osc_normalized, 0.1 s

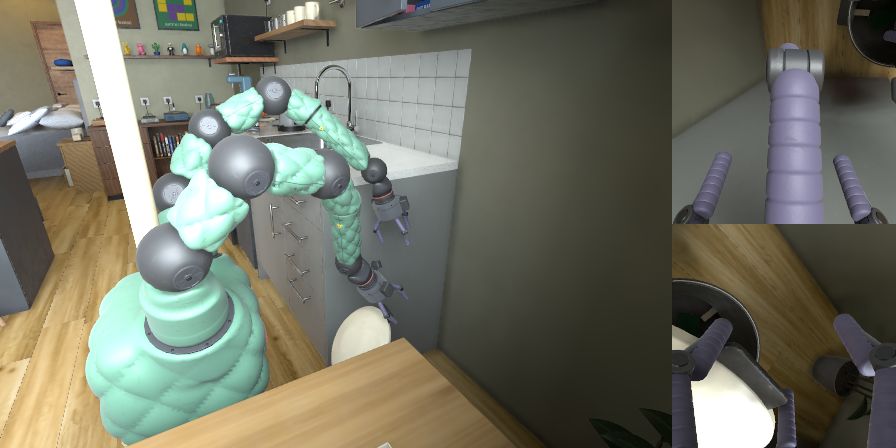R 589 22 555, 61 -4 -79, 79 -6 61, 84. L 658 121 739, 36 -8 -93, -84 -46 -29, 102. Camera 90 -777 1227, 33 86 -38, 93 -37 -2

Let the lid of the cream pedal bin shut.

[0.000, 0.000, 0.000, 0.000, 0.000, 0.000, -0.51, 0.000, 0.000, 0.000, 0.000, 0.000, 0.000, -1.00]
